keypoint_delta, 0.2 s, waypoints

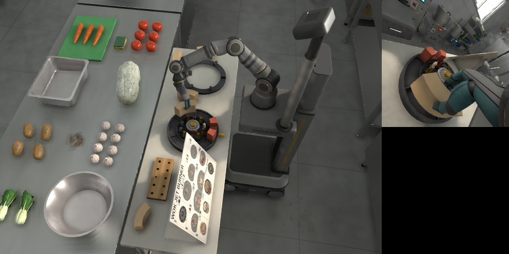R -46 1441 1115, -1 100 -2, 35 -1 -94, 33, tips 12 16 104, 17 61 105, 3 62 106. Base. Camera 1560, -1 83 56, 100 1 0

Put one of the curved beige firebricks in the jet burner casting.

R501528500504499486494499514t502525493i500484496m500491497
